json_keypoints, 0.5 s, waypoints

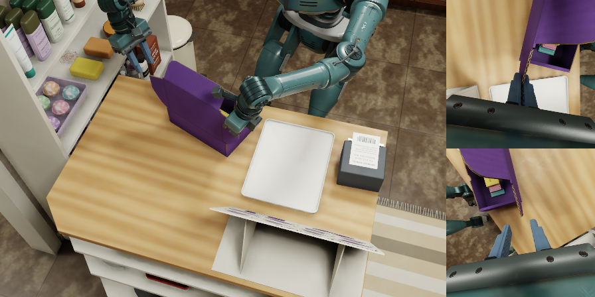R 630 -170 1039, -1 31 -95, 100 -1 -2, 35. L 627 166 987, 0 -31 -95, -100 -4 2, 2. Base. Camera 1246 690 2051, -42 -39 -82, -63 77 -4
{"right": {"points": [632.0, -207.0, 1152.6, 602.6, -169.1, 1039.2, 658.0, -169.9, 1038.1]}, "left": {"points": [627.2, 203.6, 1101.3, 615.5, 165.5, 987.5, 637.7, 166.3, 987.2]}, "base": [0.0, 0.0, 0.000]}

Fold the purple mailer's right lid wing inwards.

{"right": {"points": [632.9, -180.2, 1100.6, 610.3, -142.4, 987.0, 652.7, -142.9, 986.3]}, "left": {"points": [626.7, 202.9, 1101.9, 615.9, 164.7, 988.2, 635.9, 165.4, 987.8]}, "base": [-0.2, -0.1, 0.001]}
